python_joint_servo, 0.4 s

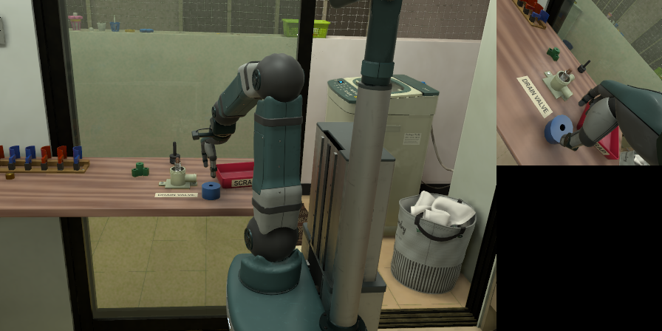R joints 76 -4 125 22 0, 186 -432 92, 0 0 -100, 25 -97 0, 45, tips 15 6 124, 15 88 126, 6 44 74. Torso joints 475. Base. Camera 218 878 622, -11 -92 -37, -99 10 4
arm.servo_j([1.321, -0.075, 2.185, 0.383, 0.001])
arm.gripper.move(0.045)
arm.move_thumb(0.015, 0.006, 0.124)
arm.move_index(0.015, 0.088, 0.126)
arm.move_middle(0.006, 0.044, 0.074)
torso.move(0.475)
base.move(0.000, 0.000, 0.000)

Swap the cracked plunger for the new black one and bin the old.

arm.servo_j([1.248, 0.040, 1.934, 0.520, 0.000])
arm.move_thumb(0.015, 0.005, 0.124)
